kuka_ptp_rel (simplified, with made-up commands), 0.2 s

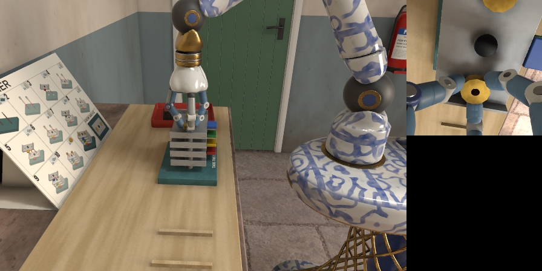R joints 19 21 31 102 -12 60 -146, 498 45 158, 0 0 -100, -95 30 0, 23, tips 0 -19 146, 18 9 146, -16 10 145. Torso joints 526. Base. Camera 440 758 487, 3 -89 -45, -100 -4 2

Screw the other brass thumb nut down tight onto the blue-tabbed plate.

PTP_REL {A1 -3.26, A2 -0.71, A3 -4.33, A4 0.10, A5 1.89, A6 -0.37, A7 20.88}
GRIP(7.6)
SET_index({index_x -0.5, index_y 1.2, index_z 0.0})
